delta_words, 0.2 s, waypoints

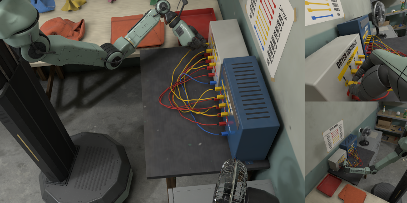R 170 1102 1156, 75 66 5, 7 0 -100, 0, tips 21 43 148, 21 69 149, 8 54 75, -14 52 67. Base. Camera 1222, -6 80 60, 100 7 0

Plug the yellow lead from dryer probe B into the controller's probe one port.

R right 6 down 2 away 2 tipright 2t503525490i505474488m500500501r501498500 B501500500
